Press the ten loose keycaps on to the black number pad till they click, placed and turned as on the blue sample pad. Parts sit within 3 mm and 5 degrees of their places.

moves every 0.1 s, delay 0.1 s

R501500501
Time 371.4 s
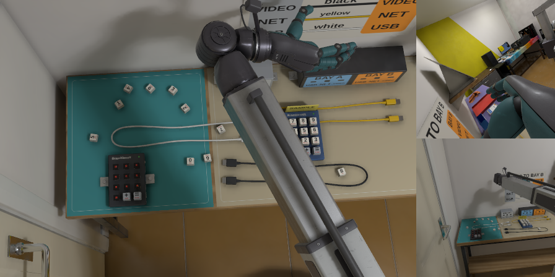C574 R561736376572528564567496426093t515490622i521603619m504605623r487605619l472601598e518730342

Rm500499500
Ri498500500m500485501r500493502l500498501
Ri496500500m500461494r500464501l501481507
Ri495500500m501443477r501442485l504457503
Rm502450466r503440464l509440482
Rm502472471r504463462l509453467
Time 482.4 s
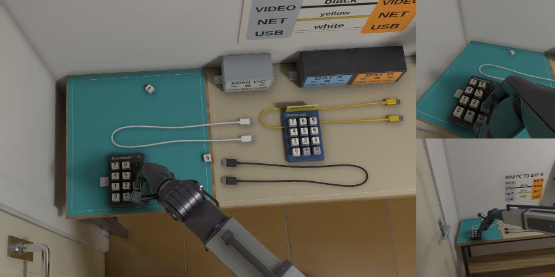C574 R459821313448582475496527596011t515526622i516568623m506536586r492532578l482532570e508770282

R498511499499500500500i499503500
hold
Ri498505500
Ri498506500
R498507498i497507500
R498496498i497508500
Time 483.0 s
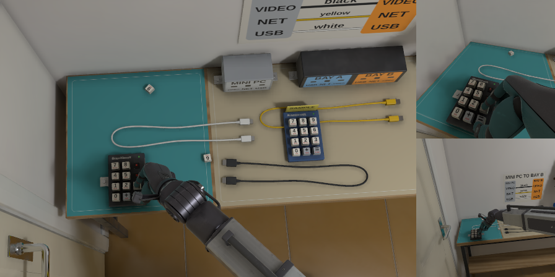C574 R460822313448582476496526597010t515526622i516566623m506536586r492532578l482532570e508771282

R498485500498500500500t500501500i497506500
R501480513500504501500i499501500
R506483526502509501500i500497500
R508488538504513502500t500501500i501496500
R509492545506516503500
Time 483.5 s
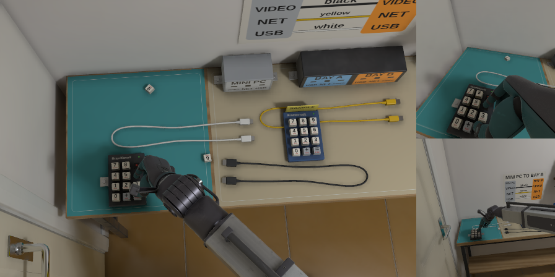C574 R460814321445582482505524597012t515526622i515570623m506536587r492532578l482532570e508765286

R508497547507517502500
R508500549507518502500
R509503549507518502500
R509506549508518501500
R508509549508518500500
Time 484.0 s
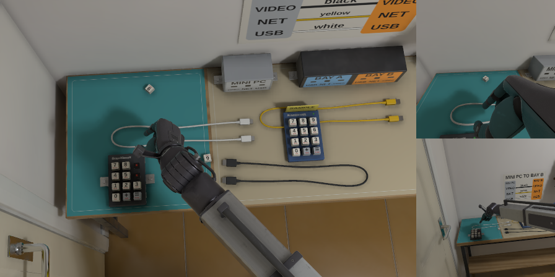C574 R465813348441580511535514593010t515527622i515568623m506536587r492532578l482532570e504769299

R508510549508518500500
R507511546507517499500
R506512542507515499500
R505511533506512499500
R504509524504509499500
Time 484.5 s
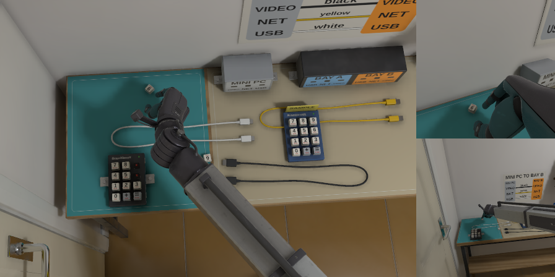C574 R469819373449577537561502579010t515527622i515568623m506536587r492532578l482532570e496778314

R503504513502505500500
R502501504
hold
hold
R494509505
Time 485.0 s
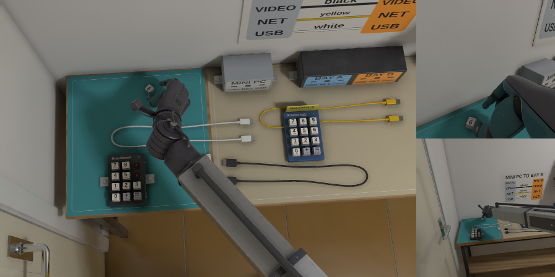C574 R470821378452577542566500575010t515527622i515568623m506536587r492532578l482532570e495780316

R489518509
R489518509500501500500
R491513507
R495509504
R498506502t500501500i500499500
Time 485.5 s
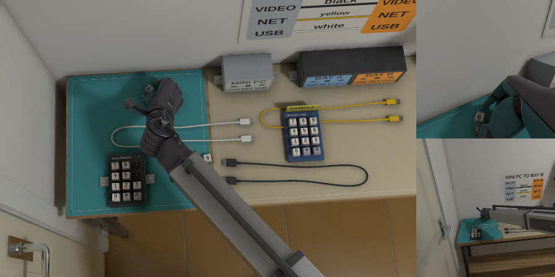C574 R465829382452577543567500575010t515527622i515568623m506536587r492532578l482532570e489787320

R499504501t500503499i500495499
R500502501t500508498i501490499m500499497r500499496l501499498
Rt500501500i500501500m500500501r499500500l500500501
Rt500501501i500502500m500500501l500500501
Rt500501500i500501500m500500501r500500501
